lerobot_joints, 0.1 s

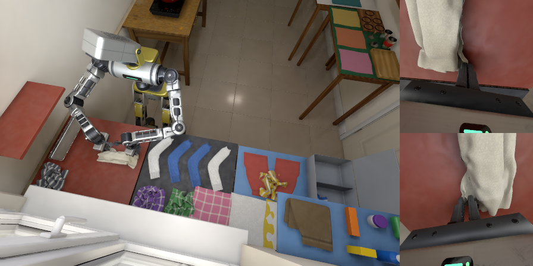R joints 63 27 -70 89 66 -97 -38, 470 -113 793, 0 0 -100, 100 8 0, 11. L joints 61 23 -68 92 64 -100 -32, 452 81 794, 0 0 -100, -100 6 0, 2. Torso joints 339. Base. Camera 781 557 1980, -43 -9 -90, -24 97 2
{"right_j1.pos": 63.4, "right_j2.pos": 27.1, "right_j3.pos": -69.6, "right_j4.pos": 89.2, "right_j5.pos": 66.3, "right_j6.pos": -96.9, "right_j7.pos": -38.2, "right_grip.pos": 10, "left_j1.pos": 61.2, "left_j2.pos": 23.2, "left_j3.pos": -68.2, "left_j4.pos": 91.9, "left_j5.pos": 63.5, "left_j6.pos": -99.5, "left_j7.pos": -31.9, "left_grip.pos": 2, "t1.pos": 338.8, "forward.pos": 0.0, "left.pos": 0.0, "turn_left.pos": 0.0}

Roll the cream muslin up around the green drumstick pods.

{"right_j1.pos": 63.1, "right_j2.pos": 27.0, "right_j3.pos": -69.8, "right_j4.pos": 88.8, "right_j5.pos": 66.2, "right_j6.pos": -96.7, "right_j7.pos": -38.3, "right_grip.pos": 9, "left_j1.pos": 61.1, "left_j2.pos": 23.2, "left_j3.pos": -68.3, "left_j4.pos": 91.6, "left_j5.pos": 63.5, "left_j6.pos": -99.4, "left_j7.pos": -32.1, "left_grip.pos": 4, "t1.pos": 338.5, "forward.pos": 0.0, "left.pos": 0.0, "turn_left.pos": 0.0}
